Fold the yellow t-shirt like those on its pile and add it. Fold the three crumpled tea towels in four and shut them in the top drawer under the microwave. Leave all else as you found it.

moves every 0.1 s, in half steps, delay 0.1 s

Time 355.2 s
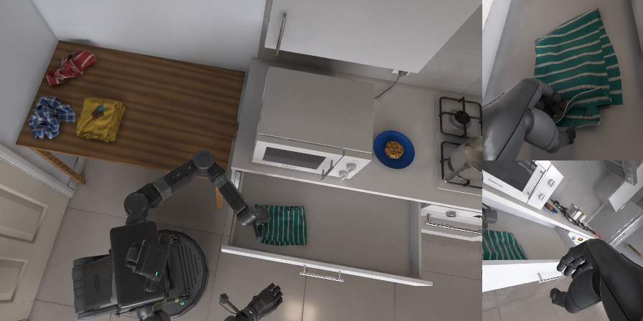C571 R539858239533591526572458556029t515524624i521569625m504569625r488569622l473571609e480845141 L534913313480598493410479462032t515476624i521430625m504430625r488429622l472427609e470864369

L488500459
L488498459500502500500
L486498465500504500500e513496485
L480498476500506500500
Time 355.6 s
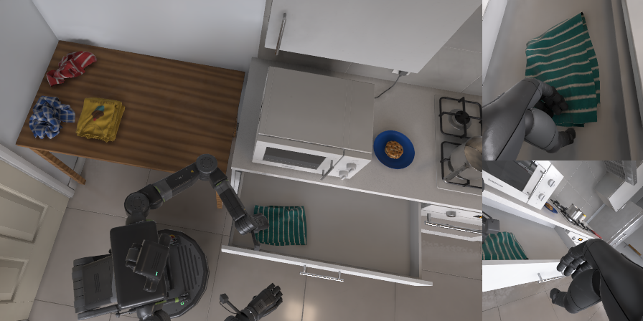C571 R539858239533591526572458556029t515524624i521569625m504569625r488569622l473571609e480845141 L532913304480598493409479463032t515476624i521430625m504430625r488429622l472427609e473865364

L468496486500508497500
L458494497501510496500
L462494502502510494500
L474494501502508494500
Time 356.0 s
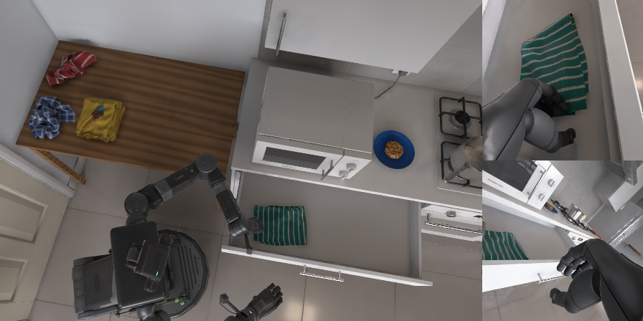C571 R539858239533591526571458556029t515524624i521569625m504569625r488569622l473571609e480846141 L526913302482598495407481469032t515476624i521430625m504430625r488429622l472427609e473865365

L489488502501506496500
L496482502501506496500
L499474504502504494500
L500470507502504494500
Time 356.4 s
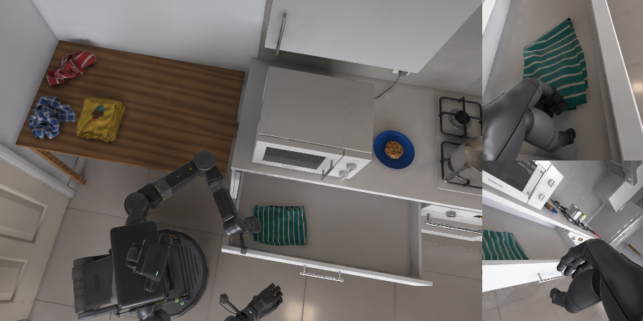C571 R539858239533591526572458556029t515524624i521569625m504569625r488569622l473571609e480846141 L524911302486599497405485473032t515476624i521430625m504430625r488429622l472427609e471864368

L500464510501504496500
L500462510501504496500
L500458510501504496500
L502454511502504494500e496472509
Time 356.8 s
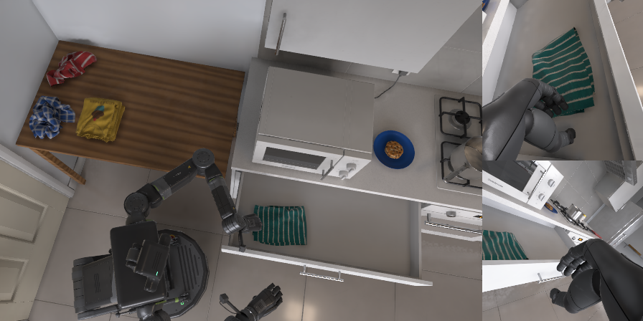C571 R539858239533591526572458556029t515524624i521569625m504569625r488569622l473571609e480846141 L525904304489599498404489475032t515476624i521430625m504430625r488429622l472427609e470861369

L502452514
L502454514501502496500
L500472510
L499488504
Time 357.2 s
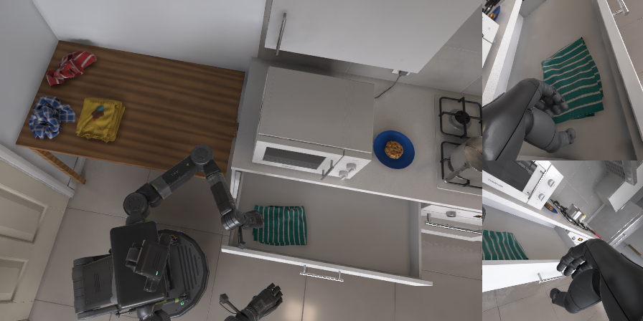C571 R539858239533591526571458556029t515524624i521569625m504569625r488569622l473571609e480846141 L526895306492600499403492477032t515476624i521430625m504430625r488429622l472427609e469856371

hold
hold
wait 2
L500480503501500496500
L502462504501498491500
